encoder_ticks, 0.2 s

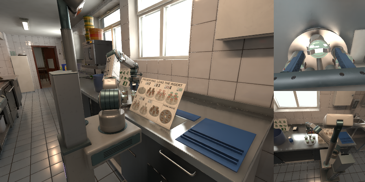R joints -58 49 -32 68 23 77 26, 515 397 130, -10 -9 -99, 3 -100 9, 78. Torso joints 564. Base. Camera -232 -610 429, 59 76 -25, 79 -62 -3
1386,2603,1683,2823,2310,2923,2342,78,564,0,0,2048

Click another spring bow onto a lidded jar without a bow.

1400,2577,1655,2824,2316,2956,2351,78,563,0,0,2048
